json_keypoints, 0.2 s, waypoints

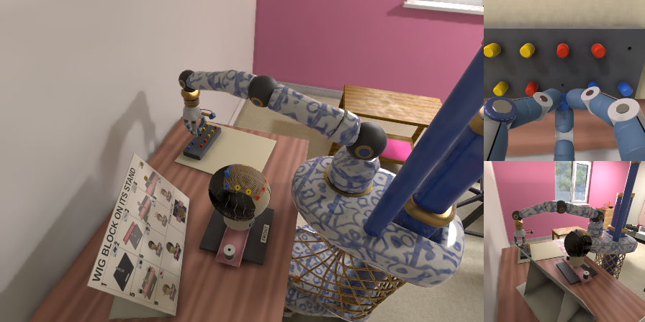R 705 45 78, 0 0 -100, 32 95 0, 5, tips 0 -11 146, 9 5 146, -9 5 146. Base. Camera 51 697 823, 37 -59 -71, -84 -55 2
{"arm": {"points": [704.6, 45.1, 198.2, 700.8, 33.3, 78.2, 708.8, 56.9, 78.2], "thumb": [0.0, -10.9, 145.8], "index": [8.9, 5.4, 145.9], "middle": [-8.7, 4.9, 146.1]}, "base": [0.0, 0.0, 0.000]}

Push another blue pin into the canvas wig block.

{"arm": {"points": [694.7, 52.0, 230.4, 687.9, 36.2, 110.4, 698.2, 69.0, 110.4], "thumb": [0.0, 8.7, 133.8], "index": [-16.0, -9.0, 126.7], "middle": [16.0, -9.6, 126.2]}, "base": [-0.1, 0.1, 0.000]}
